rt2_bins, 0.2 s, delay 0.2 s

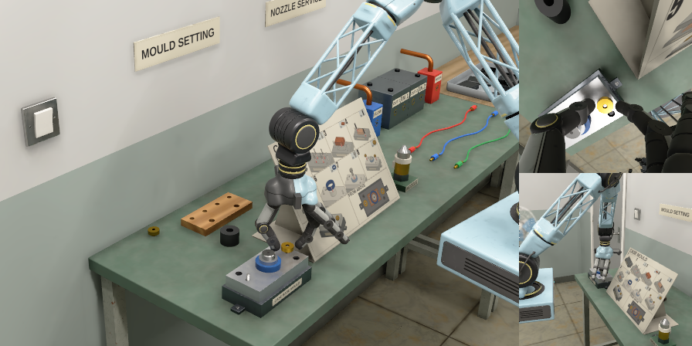R 480 369 92, 1 0 -100, -49 -87 -1, 34, tips 0 -30 176, 30 123 158, 0 27 178, -30 124 157. Base. Camera -574 1440 1023, 66 -61 -45, -67 -74 2

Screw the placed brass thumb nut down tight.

0 127 128 127 128 128 128 210 128 131 128 128 128 128 128 125 128 128 128 128 128 128 128
